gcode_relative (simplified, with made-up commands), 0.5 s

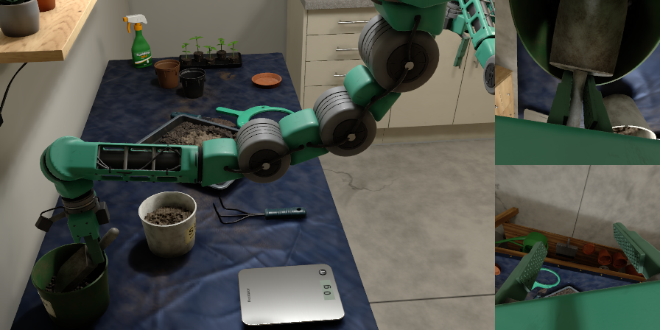R 378 -429 268, 7 7 -99, -100 2 -7, 104. L 278 760 118, -12 -6 -99, 91 -39 -9, 17. Base. Camera -627 980 913, 70 -47 -54, -56 -83 -2

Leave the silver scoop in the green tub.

T2 G91 G1 X0.0 Y0.0 Z0.0 A0.0 B0.0 C0.0 S36.0
